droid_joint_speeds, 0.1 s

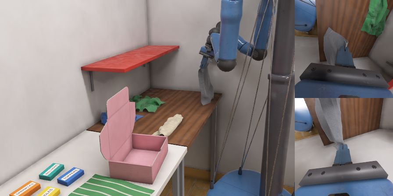R joints 4 -2 128 8 -107 71, 453 -214 289, 33 11 -94, 89 29 35, 2. L joints -48 3 118 -20 -110 -33, 388 -18 264, 34 10 -94, 89 29 35, 2. Torso joints 841. Base. Camera -588 1535 642, 66 -69 -31, -73 -68 -5

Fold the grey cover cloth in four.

[-0.09, 0.10, -0.23, -0.08, 0.07, 0.03, 0.96, 0.17, 0.04, -0.15, 0.13, 0.11, -0.08, 0.98, 0.000, 0.000, 0.000, 0.00]
